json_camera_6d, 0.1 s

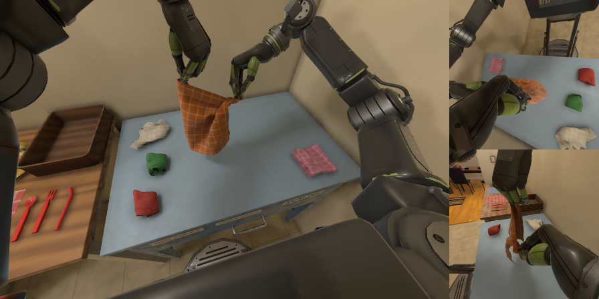R 43 -160 448, -17 93 33, -95 -24 19, 0, tips 15 47 123, 22 53 126, 3 47 125, -13 47 122, -28 49 109. L -105 -180 383, -38 40 84, -79 -61 -7, 0, tips 15 -54 121, 24 -55 127, 5 -40 121, -12 -47 122, -28 -49 110. Base. Head -15 52. Camera 1375, 0 -61 -79
{"right": {"position": [0.043, -0.160, 0.448], "rotation": [-0.252, 0.280, -0.926, -0.952, -0.243, 0.186], "gripper": 0.000, "thumb": [0.015, 0.047, 0.123], "index": [0.022, 0.053, 0.126], "middle": [0.003, 0.047, 0.125], "ring": [-0.013, 0.047, 0.122], "little": [-0.028, 0.049, 0.109]}, "left": {"position": [-0.105, -0.180, 0.383], "rotation": [-0.483, 0.686, -0.545, -0.789, -0.610, -0.069], "gripper": 0.000, "thumb": [0.015, -0.054, 0.121], "index": [0.024, -0.055, 0.127], "middle": [0.005, -0.040, 0.121], "ring": [-0.012, -0.047, 0.122], "little": [-0.028, -0.049, 0.110]}, "base": [0.000, 0.000, 0.000], "head": [-0.263, 0.909]}

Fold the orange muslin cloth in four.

{"right": {"position": [0.039, -0.154, 0.450], "rotation": [-0.272, 0.257, -0.927, -0.944, -0.260, 0.205], "gripper": 0.000, "thumb": [0.021, 0.086, 0.098], "index": [0.018, 0.026, 0.113], "middle": [0.006, 0.035, 0.118], "ring": [-0.013, 0.047, 0.122], "little": [-0.028, 0.049, 0.109]}, "left": {"position": [-0.104, -0.181, 0.378], "rotation": [-0.613, 0.618, -0.491, -0.707, -0.707, -0.007], "gripper": 0.000, "thumb": [0.021, -0.085, 0.099], "index": [0.018, -0.024, 0.112], "middle": [0.006, -0.036, 0.118], "ring": [-0.012, -0.047, 0.122], "little": [-0.028, -0.050, 0.110]}, "base": [0.000, 0.000, 0.000], "head": [-0.265, 0.909]}
